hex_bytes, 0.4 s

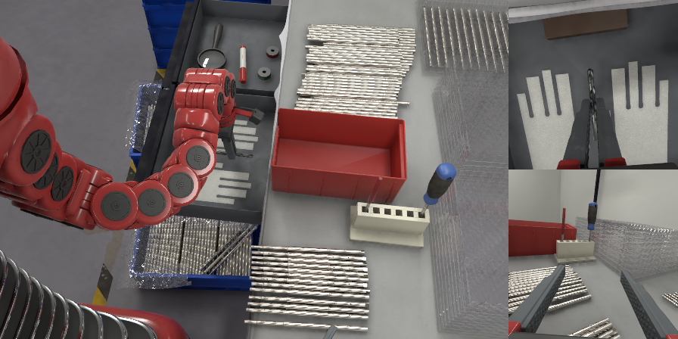R 162 844 178, 57 7 82, 82 -3 -57, 80. L -60 1006 678, 11 99 -1, -13 0 -99, 8. Camera 1642, 0 85 53, 100 0 0

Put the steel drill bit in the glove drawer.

8007FF8018008008000007E2808880800800800FEB
